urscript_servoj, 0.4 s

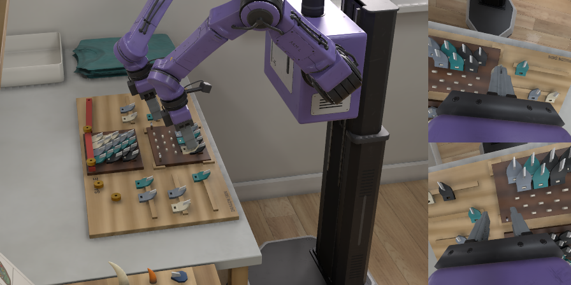R joints 131 7 30 91 -2 -76 55, 467 -106 74, -29 0 -96, 1 100 0, 46. L joints 141 6 27 107 0 -68 52, 406 108 82, -29 1 -96, 1 100 1, 3. Torso joints 681. Base. Camera 708 1709 1044, -19 -84 -51, -98 22 0
servoj([2.2850, 0.1238, 0.5154, 1.5965, -0.0298, -1.3246, 0.9601]) # right
rq_move(129) # right
servoj([2.4647, 0.1030, 0.4761, 1.8648, 0.0011, -1.1794, 0.9124]) # left
rq_move(248) # left
set_torso([0.681])
set_base([0.000, 0.000, 0.0000])

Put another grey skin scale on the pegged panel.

servoj([2.2481, 0.2392, 0.4307, 1.4942, -0.0583, -1.4152, 0.8461]) # right
servoj([2.3635, -0.1127, 0.6133, 1.6302, 0.1255, -1.2493, 1.0468]) # left
rq_move(254) # left
set_base([0.000, 0.000, -0.0002])
